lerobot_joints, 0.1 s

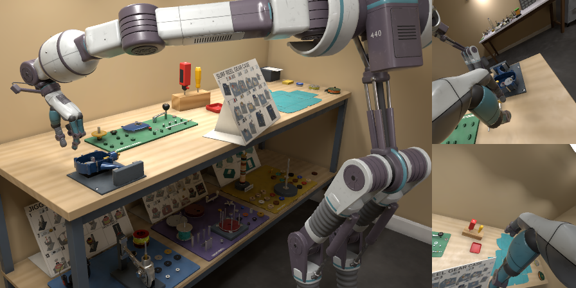R joints 119 21 -63 112 70 -114 81, 597 68 567, 0 0 -100, 100 0 0, 119, tips 21 -14 152, 30 130 154, 6 130 155. L joints 91 78 -99 47 -69 104 8, 401 867 79, -1 0 -100, 75 67 0, 12, tips 22 -36 153, 23 -82 155, 9 -54 93. Torso joints 500. Base. Camera -923 989 584, 83 -42 -37, -44 -90 3
{"right_j1.pos": 119.0, "right_j2.pos": 20.8, "right_j3.pos": -62.5, "right_j4.pos": 112.1, "right_j5.pos": 69.9, "right_j6.pos": -113.9, "right_j7.pos": 80.7, "right_grip.pos": 100, "right_thumb_x.pos": 21.3, "right_thumb_y.pos": -13.6, "right_thumb_z.pos": 151.9, "right_index_x.pos": 29.9, "right_index_y.pos": 129.6, "right_index_z.pos": 153.6, "right_middle_x.pos": 5.8, "right_middle_y.pos": 130.2, "right_middle_z.pos": 154.5, "left_j1.pos": 91.5, "left_j2.pos": 77.9, "left_j3.pos": -98.8, "left_j4.pos": 47.5, "left_j5.pos": -68.9, "left_j6.pos": 104.4, "left_j7.pos": 8.2, "left_grip.pos": 10, "left_thumb_x.pos": 21.7, "left_thumb_y.pos": -35.9, "left_thumb_z.pos": 153.0, "left_index_x.pos": 23.2, "left_index_y.pos": -82.0, "left_index_z.pos": 154.7, "left_middle_x.pos": 8.6, "left_middle_y.pos": -54.3, "left_middle_z.pos": 93.0, "t1.pos": 500.3, "forward.pos": 0.0, "left.pos": 0.0, "turn_left.pos": 0.0}

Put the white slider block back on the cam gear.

{"right_j1.pos": 119.0, "right_j2.pos": 20.7, "right_j3.pos": -62.6, "right_j4.pos": 112.1, "right_j5.pos": 69.9, "right_j6.pos": -113.9, "right_j7.pos": 80.7, "right_grip.pos": 100, "right_thumb_x.pos": 21.2, "right_thumb_y.pos": -13.5, "right_thumb_z.pos": 151.9, "right_index_x.pos": 30.0, "right_index_y.pos": 129.5, "right_index_z.pos": 153.6, "right_middle_x.pos": 5.7, "right_middle_y.pos": 130.2, "right_middle_z.pos": 154.5, "left_j1.pos": 90.6, "left_j2.pos": 78.6, "left_j3.pos": -97.8, "left_j4.pos": 47.1, "left_j5.pos": -64.8, "left_j6.pos": 104.0, "left_j7.pos": 13.7, "left_grip.pos": 10, "left_thumb_x.pos": 21.5, "left_thumb_y.pos": -35.4, "left_thumb_z.pos": 153.1, "left_index_x.pos": 23.0, "left_index_y.pos": -82.1, "left_index_z.pos": 154.3, "left_middle_x.pos": 8.6, "left_middle_y.pos": -54.3, "left_middle_z.pos": 93.4, "t1.pos": 500.3, "forward.pos": -0.1, "left.pos": 0.0, "turn_left.pos": 0.0}
